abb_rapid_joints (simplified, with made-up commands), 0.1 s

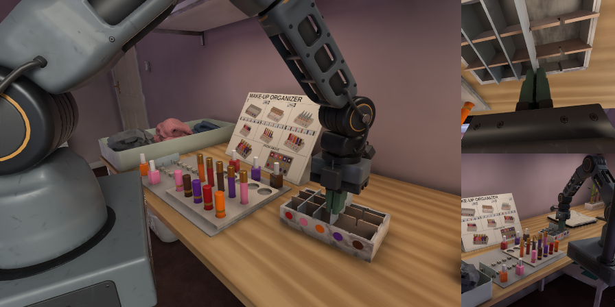R joints 4 46 96 0 39 -27, 546 -33 85, 0 0 -100, 39 -92 0, 2. Torso joints 517. Base. Camera 196 -352 358, 34 88 -33, 93 -38 -5
MoveAbsJ [3.9,45.8,95.7,0.1,38.6,-26.9], v10, fine, tool0;
g_MoveTo 1.8;
Set_torso [516.6];
Set_base [0.0,0.0,0.0];

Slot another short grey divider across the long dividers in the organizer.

MoveAbsJ [3.9,46.5,95.5,0.1,38.1,-26.9], v30, fine, tool0;
g_MoveTo 0.0;
